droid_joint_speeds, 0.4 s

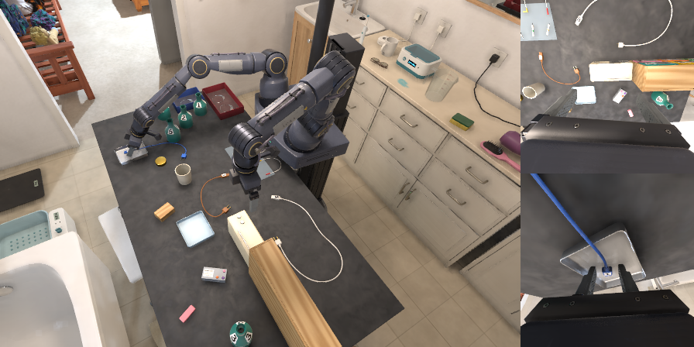R joints 2 82 6 38 -53 38 45, 773 -192 21, 48 -13 -87, 27 96 0, 40. L joints 18 15 -3 81 -18 78 -18, 435 431 330, 0 0 -100, 0 100 0, 110. Torso joints 572. Base. Camera 629 930 1093, -27 -56 -78, -92 39 4

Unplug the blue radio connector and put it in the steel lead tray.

[-0.06, -0.41, 0.05, 0.41, -0.07, 0.09, 0.13, 0.63, 0.00, 0.00, 0.00, 0.00, 0.00, 0.00, 0.00, 0.00, -0.001, 0.000, 0.000, 0.000]
